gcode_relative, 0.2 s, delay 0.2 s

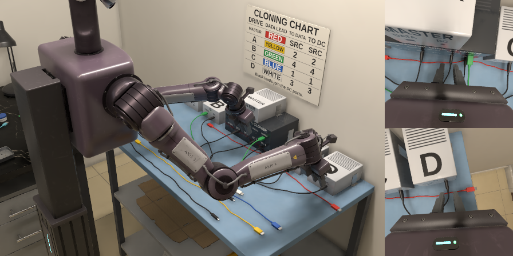R 644 -405 77, 42 -5 -91, -12 -99 0, 22. L 651 -35 97, 42 2 -91, 4 -100 0, 21. Base. Camera -398 -1091 995, 51 69 -52, 80 -60 -1

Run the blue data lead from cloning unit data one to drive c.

T1 G91 G1 X-34.2 Y-0.3 Z3.4 A1.4 B-4.1 C-12.6 S21.5
T2 G91 G1 X-31.8 Y37.9 Z3.1 A-0.8 B-3.8 C9.9 S21.1
